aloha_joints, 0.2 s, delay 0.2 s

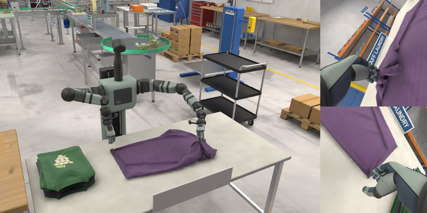R joints 125 49 61 134 70 4 -10, 389 -201 876, -31 -2 -95, 95 3 -31, 34, tips 13 16 104, 17 62 105, 3 63 105, -10 63 103. L joints 97 50 60 61 2 -26 -94, 695 313 891, 43 -18 -88, -66 61 -44, 0, tips 12 -43 103, 19 -47 107, 4 -31 101, -11 -38 102. Torso joints 656. Base. Camera 1994 -744 1925, -78 45 -43, 49 87 2
[1.687, 0.867, 1.049, 1.066, 0.028, -0.453, -1.633, 0.00, 0.012, -0.043, 0.103, 0.019, -0.047, 0.107, 0.004, -0.031, 0.101, -0.011, -0.038, 0.102, 2.176, 0.851, 1.066, 2.333, 1.229, 0.075, -0.178, 0.42, 0.013, 0.016, 0.104, 0.017, 0.062, 0.105, 0.003, 0.063, 0.105, -0.010, 0.063, 0.103, 0.656, 0.000, 0.000, 0.000]

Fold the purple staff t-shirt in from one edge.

[1.656, 0.846, 0.988, 1.025, 0.018, -0.561, -1.682, 0.00, 0.018, -0.072, 0.086, 0.016, -0.024, 0.096, 0.005, -0.029, 0.100, -0.011, -0.038, 0.102, 2.176, 0.851, 1.066, 2.333, 1.230, 0.075, -0.177, 0.43, 0.013, 0.016, 0.104, 0.017, 0.063, 0.105, 0.003, 0.063, 0.105, -0.010, 0.063, 0.103, 0.656, 0.000, 0.000, 0.000]
